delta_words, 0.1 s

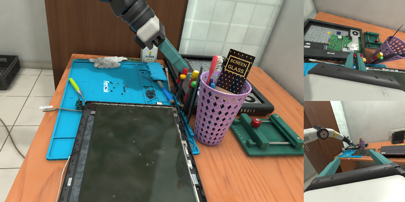R -540 87 94, 83 7 55, 55 -1 -84, 110. L 107 241 557, 74 67 -6, -3 -6 -100, 11. Camera 343, 6 54 84, 99 -12 0

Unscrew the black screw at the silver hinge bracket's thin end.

R right 0 tipaway 0 L right 1 up 5 tipaway 0 close 11
